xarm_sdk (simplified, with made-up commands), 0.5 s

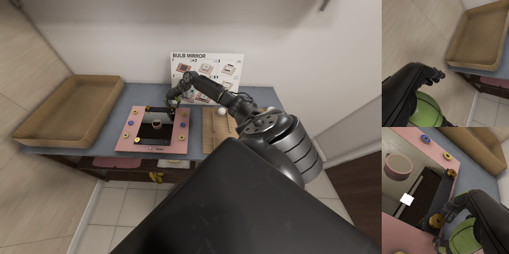R 551 -362 44, 0 1 -100, 78 63 1, 34, tips 16 23 125, 25 74 126, 6 71 125, -10 40 66, -22 39 59. L 442 274 450, 0 0 -100, -100 0 0, 96, tips 15 12 123, 21 -106 124, 4 -106 125, -13 -107 122, -28 -104 102. Base. Head -44 55. Camera 75 -49 619, 41 -40 -82, -69 -72 0
right.set_servo_cartesian([550.9, -361.6, 44.5, 179.6, -0.3, 129.1])
right.set_gripper_position(301)
right.move_thumb(15.7, 23.4, 124.6)
right.move_index(24.5, 73.6, 125.8)
right.move_middle(6.4, 71.2, 125.1)
right.move_ring(-9.7, 40.1, 65.6)
right.move_little(-21.6, 38.9, 59.2)
left.set_servo_cartesian([442.2, 273.9, 449.7, 179.8, -0.1, -89.9])
left.set_gripper_position(850)
left.move_thumb(15.1, 12.0, 123.1)
left.move_index(21.1, -105.7, 124.2)
left.move_middle(4.0, -106.2, 125.3)
left.move_ring(-12.5, -106.9, 121.5)
left.move_little(-28.1, -104.4, 102.2)
base.move(0.0, 0.0, 0.0)
head.move(-44.0, 55.1)

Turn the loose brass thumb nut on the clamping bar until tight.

right.set_servo_cartesian([547.5, -329.5, 44.0, 179.7, -0.2, 129.1])
right.set_gripper_position(291)
right.move_thumb(14.8, 22.4, 124.6)
right.move_index(23.6, 70.6, 125.1)
right.move_middle(5.9, 70.4, 124.8)
right.move_ring(-9.7, 40.1, 65.9)
right.move_little(-21.3, 39.3, 59.5)
left.set_servo_cartesian([441.7, 272.4, 450.2, 179.9, 0.0, -90.0])
base.move(0.0, -0.3, -0.1)
head.move(-43.8, 55.0)
